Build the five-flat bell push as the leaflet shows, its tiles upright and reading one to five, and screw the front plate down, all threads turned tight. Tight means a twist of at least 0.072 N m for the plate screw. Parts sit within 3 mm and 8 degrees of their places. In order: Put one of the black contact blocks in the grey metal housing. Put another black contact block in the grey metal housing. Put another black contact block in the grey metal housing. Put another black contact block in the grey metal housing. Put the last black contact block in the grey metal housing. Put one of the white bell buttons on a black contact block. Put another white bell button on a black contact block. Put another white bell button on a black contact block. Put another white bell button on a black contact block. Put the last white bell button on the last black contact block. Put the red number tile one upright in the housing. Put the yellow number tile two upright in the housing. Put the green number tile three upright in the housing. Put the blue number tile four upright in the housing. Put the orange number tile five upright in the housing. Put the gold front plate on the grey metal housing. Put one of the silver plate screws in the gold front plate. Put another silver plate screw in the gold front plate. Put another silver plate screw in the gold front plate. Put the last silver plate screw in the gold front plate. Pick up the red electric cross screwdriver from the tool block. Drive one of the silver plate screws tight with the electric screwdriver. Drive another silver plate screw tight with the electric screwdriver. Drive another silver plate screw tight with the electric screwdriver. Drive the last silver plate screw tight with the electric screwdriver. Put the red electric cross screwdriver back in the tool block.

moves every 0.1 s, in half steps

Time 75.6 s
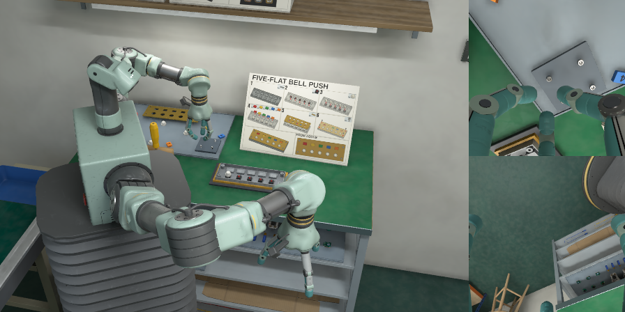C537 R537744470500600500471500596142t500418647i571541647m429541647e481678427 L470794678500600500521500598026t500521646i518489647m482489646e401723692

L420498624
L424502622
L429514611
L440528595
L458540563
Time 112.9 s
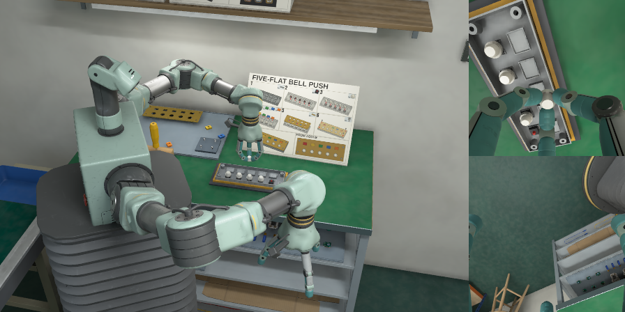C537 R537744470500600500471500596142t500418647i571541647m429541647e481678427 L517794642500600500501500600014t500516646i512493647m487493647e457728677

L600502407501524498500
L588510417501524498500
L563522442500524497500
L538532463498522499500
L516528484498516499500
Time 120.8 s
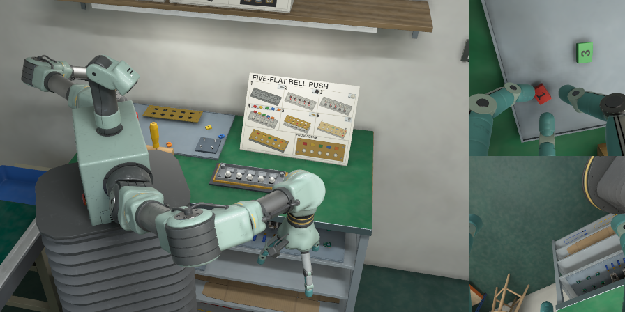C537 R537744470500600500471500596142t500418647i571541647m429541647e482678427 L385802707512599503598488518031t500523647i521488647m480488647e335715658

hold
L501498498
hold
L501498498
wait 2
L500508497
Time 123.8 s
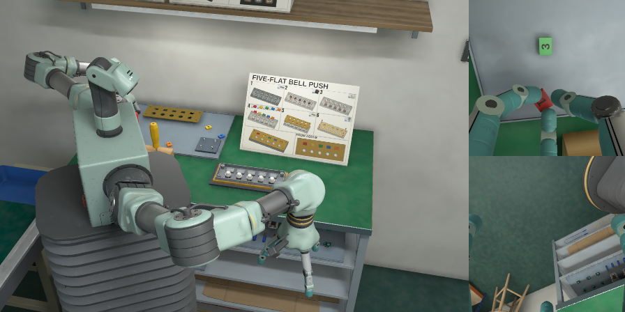C537 R537744470500600500471500596142t500418647i571541647m429541647e481678428 L399794700511599503595489529016t500514645i515493647m484493647e337712660

L629494439497466500500
L628496436497466500500
L628498436500466500500
L628498433500464500500
L626498432500464500500
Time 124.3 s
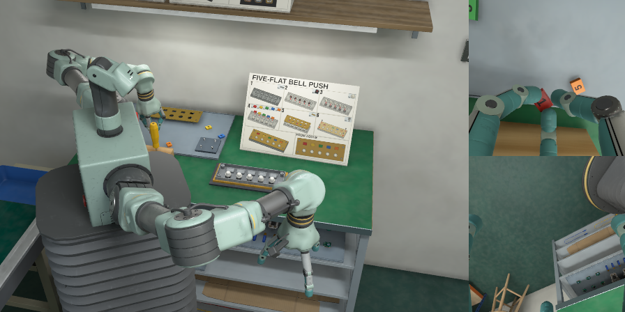C537 R537744470500600500471500596142t500418647i571541647m429541647e481678428 L425794688509599505586490551016t500514645i515493647m484493647e351716673

L626496432500464500500
L627496431500464500500
L626496429500464500500
L625498427500464500500
L622498427500466500500e664512549
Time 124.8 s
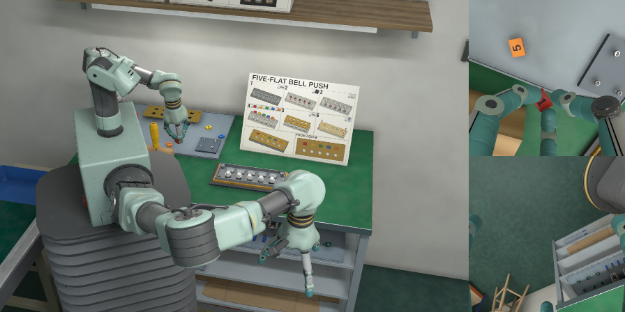C537 R537744470500600500471500596142t500418647i571541647m429541647e481678428 L451794674507600507571490570016t500514645i515493647m484493647e378721688

L622498424501466498500e673504539
L622496424501466498500
L620498423501464498500
L620498423500464500500
L620498420501464498500
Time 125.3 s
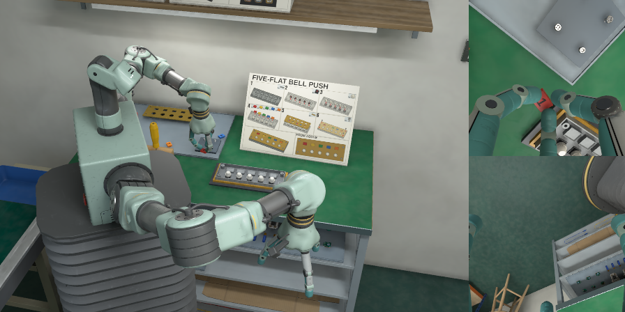C537 R537745470500600500471500596142t500418647i571541647m429541647e481678427 L474794660505599509553489584016t500514645i515493647m484493647e413722692

L619498422501466498500
L611502426501466498500
L597510436501466498500
L569520454501466498500
L542528471501468498500
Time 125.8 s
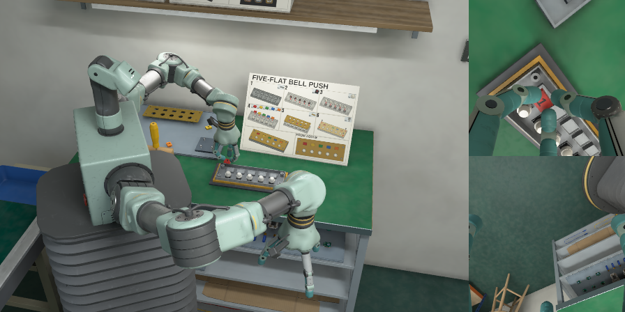C537 R537745470500600500471500596142t500418647i571541647m429541647e481678427 L497796646502599512529488595016t500514645i515493647m484493647e442725686

L518524485501476498500
L506514495
hold
hold
hold
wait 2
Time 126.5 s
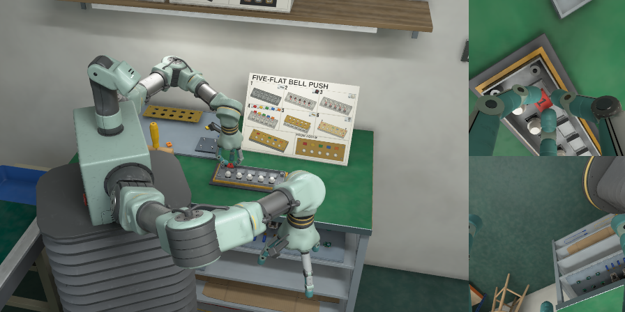C537 R537744470500600500471500596142t500418647i571541647m429541647e481678427 L498799645502599512521488597016t500514645i515493647m484493647e445728684

hold
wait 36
L497504500498500499500
L494508501500502497500
L494514501
L496514502
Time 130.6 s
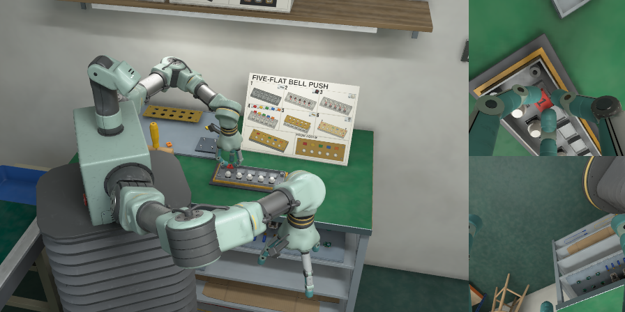C537 R537744470500600500471500596142t500418647i571541647m429541647e481678427 L498801645503599512522488597016t500514645i515493647m484493647e445729684

L497514500
L499512502
L498508499
L498506499
L497504500
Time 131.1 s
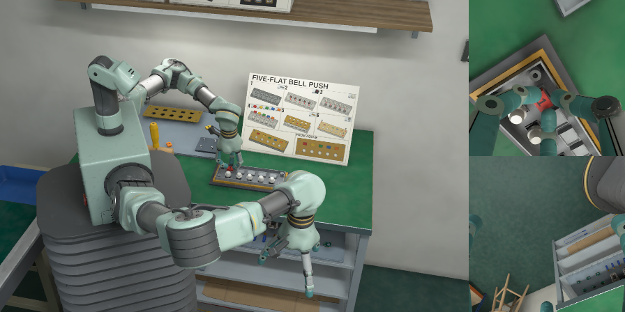C537 R537744470500600500471500596142t500418647i571541647m429541647e481678427 L498803645503599512522488597016t500514645i515493647m484493647e445730684

L497504500
hold
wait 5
Lt500502500i497500498m504500498
Lt500504501i500498500m501498500
Lt500506501i502496500m499496500
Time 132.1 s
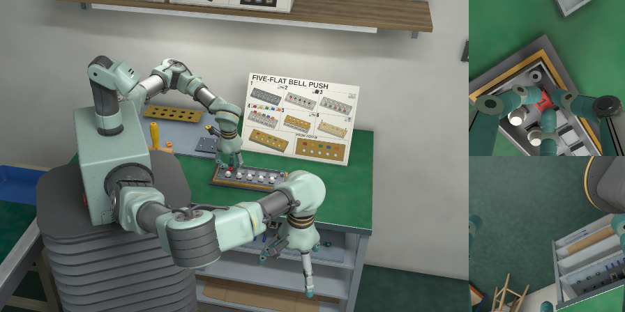C537 R537744470500600500471500596142t500418647i571541647m429541647e481678427 L498804645503599512522488597017t500516646i515493646m484493646e445731684

Lt500505501i503496500m498496500
hold
Lm498497500
L497494500m499499500
L497490500
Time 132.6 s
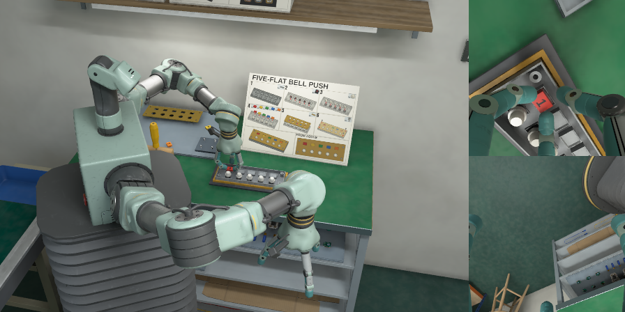C537 R537744470500600500471500596142t500418647i571541647m429541647e481678427 L498804645503599512522488597026t500521647i518490646m482489646e445731684

L499480502m500501500
L499472502t500503500i502499500m498499500
L497460508
L493454517500504500500
L486458541498526503500
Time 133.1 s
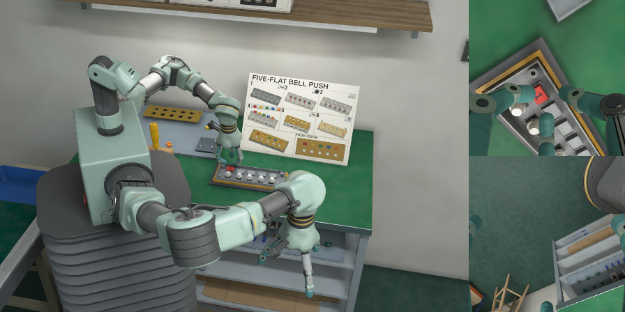C537 R537744470500600500471500596142t500418647i571541647m429541647e481678427 L498797646503599512523488596030t500523647i520489646m480488646e444728685

L477466567497552505500
L469480589495572507500
L466488601495582507500
L463496604495584507500e419474524
L465498605495586504500
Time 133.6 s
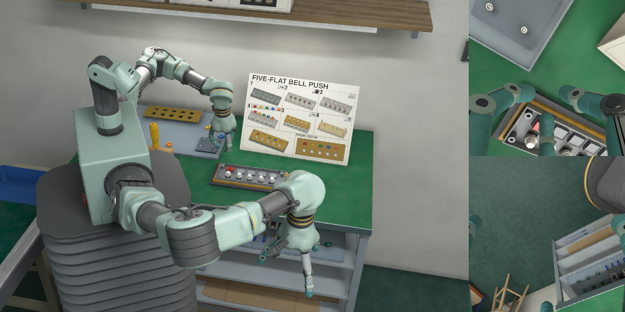C537 R537744470500600500471500596142t500418647i571541647m429541647e481678427 L492794664504600507568493573031t500524647i520488646m480488646e429722690

L465498605495586504500
L463498604496586502500
L463498604497586500500
L463498604497586500500
L465498605496586499500
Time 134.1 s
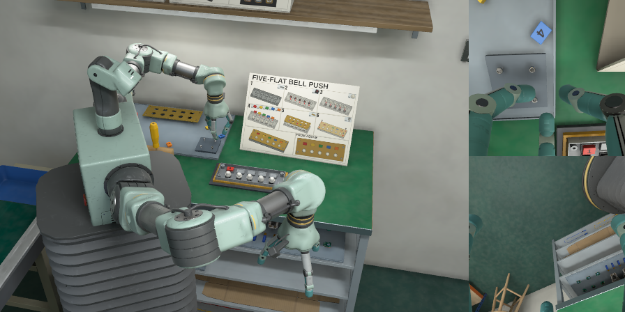C537 R537744470500600500471500596142t500418647i571541647m429541647e481678427 L485794685504600501597496522031t500524647i520488646m480488646e415720692

L465498605497586498500
L465498605497586498500
L465498602498586496500
L464504600498586496500
L469512593497586493500
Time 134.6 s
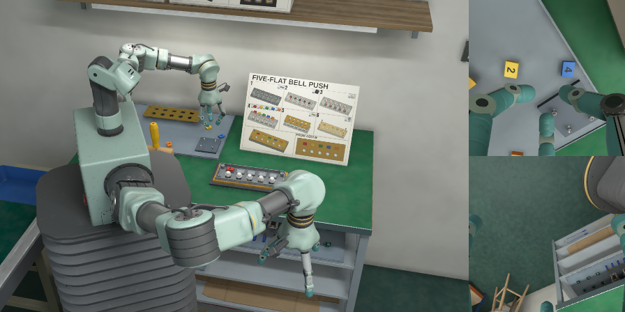C537 R537744470500600500471500596142t500418647i571541647m429541647e481678427 L478795706505600495593493464031t500524647i520488646m480488646e409720692

L473526576497586493500
L481536555497586493500
L488540531499588492500
L492536514499582492500e524508500
L498524503500560493500
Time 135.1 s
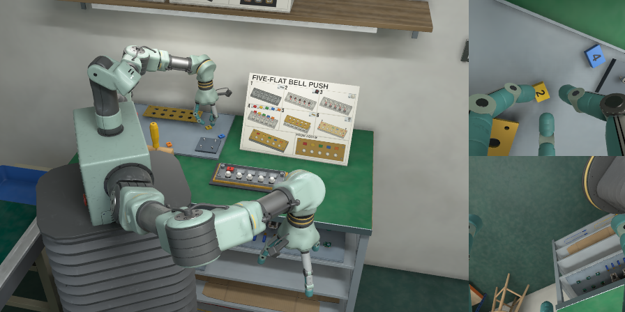C537 R537744470500600500471500596142t500418647i571541647m429541647e481678427 L475802715505599489557488418031t500524647i520488646m480488646e411722692

hold
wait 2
L498498499
hold
L498500499500502500500
L499504494
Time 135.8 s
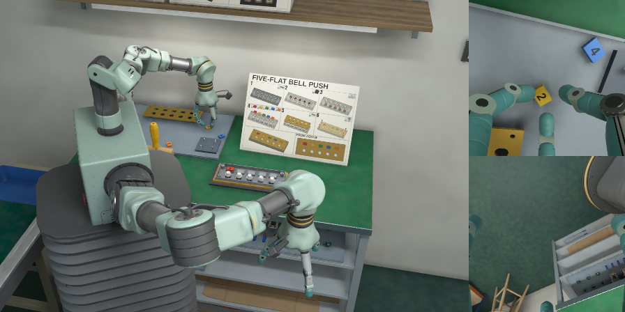C537 R537744470500600500471500596142t500418647i571541647m429541647e481678427 L475804716506599489548488413031t500524647i520488646m480488646e412722692

L499508494500504500500
L499512494
L500510497t500491500i493504500m507504500
L500508497t500488500i490506500m510506500
Lt500492500m510506500
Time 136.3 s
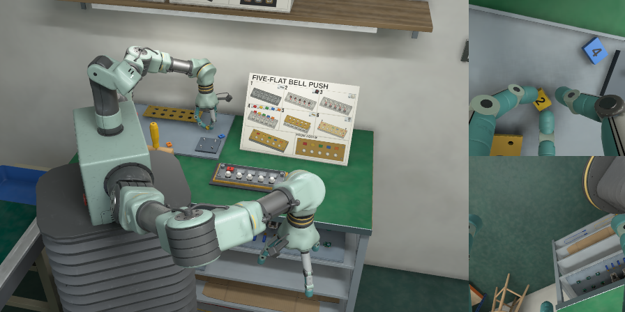C537 R537744470500600500471500596142t500418647i571541647m429541647e481678427 L476806715506599489547488413019t500516647i516491647m484491647e413723692

L498500499t500497498i495502498m504503498
Lt500499498m504502497
Lm504501497
Li496501498
hold
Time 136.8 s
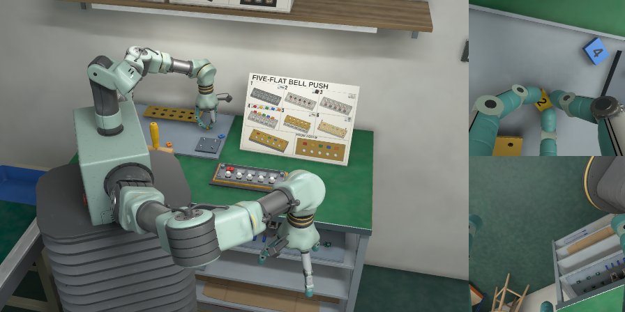C537 R537744470500600500471500596142t500418647i571541647m429541647e481678427 L476806715505599489547488413015t500513645i515493647m484493647e413723692

hold
hold
hold
L498494499
L498488499
L498480499
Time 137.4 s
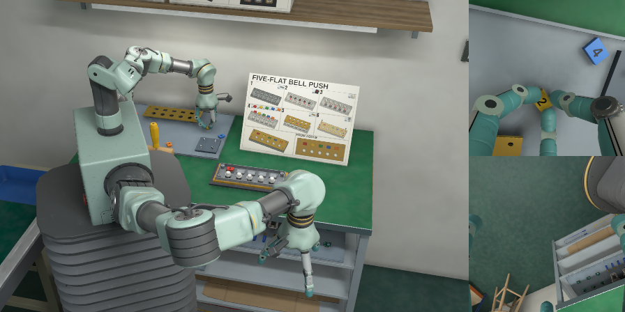C537 R537744470500600500471500596142t500418647i571541647m429541647e481678427 L476806715506599489547488413015t500512645i515493647m484493647e413723692

L500468497
L499454494
L507444480502486501500
L517440455502460504500
L528450429503436507500
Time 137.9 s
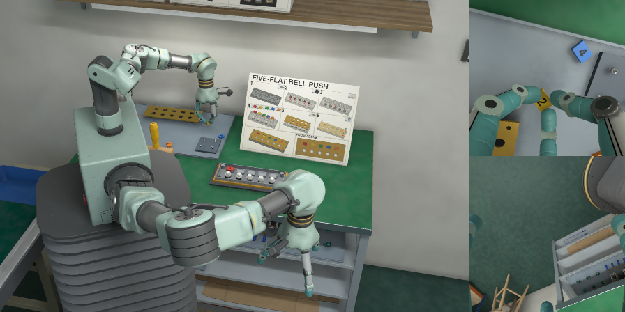C537 R537744470500600500471500596142t500418647i571541647m429541647e481678427 L477798713506599490553488416015t500512645i515493647m484493647e410720692

L536468410503420507500
L543482401503416507500
L545492395503414507500
L546496393503414507500
L543498393504412505500
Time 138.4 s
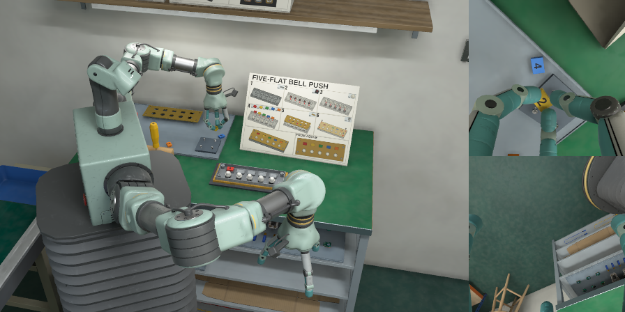C537 R537744470500600500471500596142t500418647i571541647m429541647e481678427 L485794694505600495590494458015t500512645i515493647m484493647e414719692

L543496393503412502500e559500495
L543496393503412502500e565498492
L544496392502412501500
L544498392503412500500
L544498392503412500500
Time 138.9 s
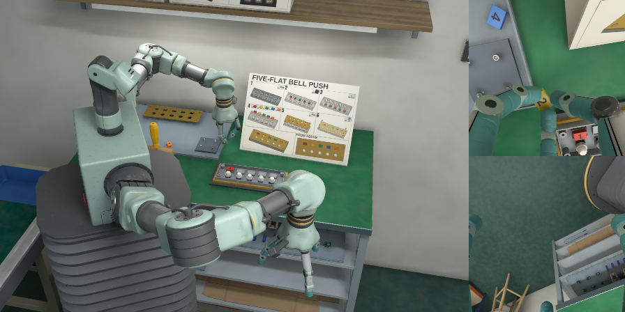C537 R537744470500600500471500596142t500418647i571541647m429541647e481678427 L494794674504600500599496511015t500512645i515493647m484493647e426719691

L543498393504414498500
L544498396504414498500
L543500398505414496500
L540504406505412496500
L535510415505412493500
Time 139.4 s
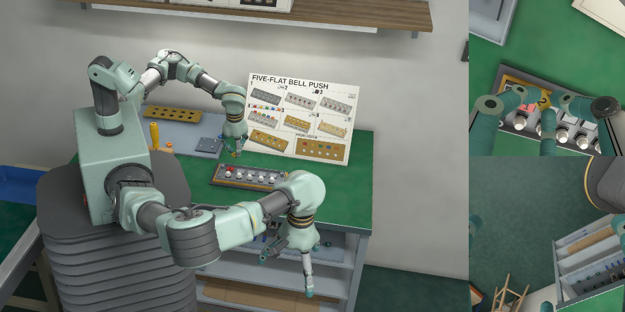C537 R537744470500600500471500596142t500418647i571541647m429541647e481678427 L504794651503600507571493570015t500512645i515493647m484493647e444723685

L526518435505412493500
L514524459503414492500
L505524479503428492500
L500516493502454494500
hold
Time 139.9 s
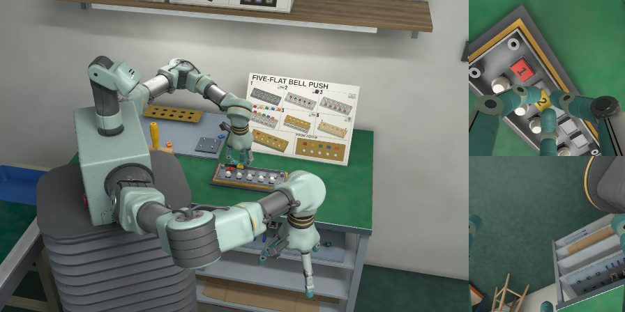C537 R537745470500600500471500596142t500418647i571541647m429541647e481678427 L508799643503599512524488596015t500512645i515493647m484493647e452729680

hold
L497498500500498500500
hold
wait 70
L500504500500502500500
L500510500500504500500
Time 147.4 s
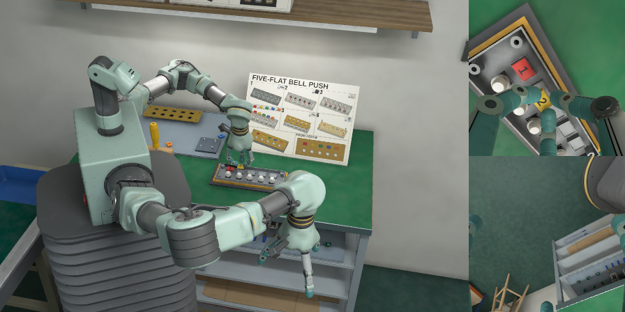C537 R537744470500600500471500596142t500418647i571541647m429541647e481678427 L508799643503599512521488597015t500512645i515493647m484493647e452729680

L500516500
L500516500
L499514502
L499510502
L497508500
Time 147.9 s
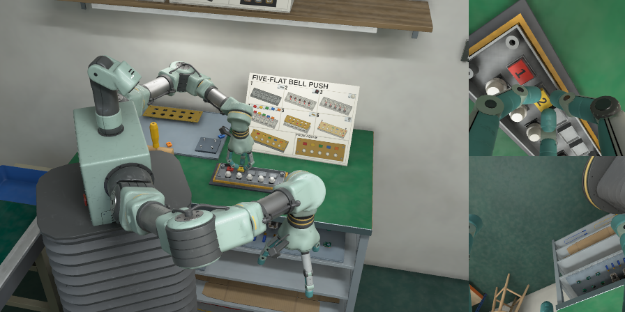C537 R537744470500600500471500596142t500418647i571541647m429541647e481678427 L508802643503599512523488597015t500512645i515493647m484493647e452731680

L497506500
L497504500
L497502500
hold
L498500499
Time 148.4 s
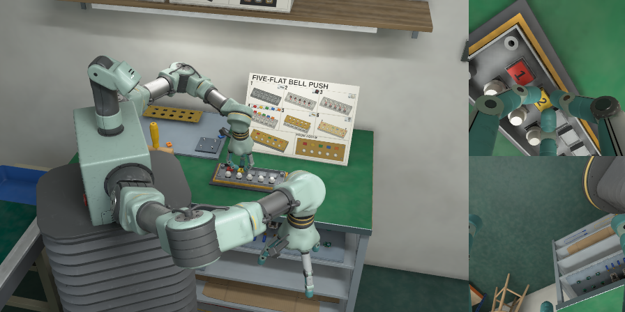C537 R537744470500600500471500596142t500418647i571541647m429541647e481678427 L508803643503599512523488597015t500512645i515493647m484493647e452732680

hold
hold
hold
hold
hold
L496500502
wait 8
Lt500502501i497500499m504500499
Lt500505501i500498499m501498499
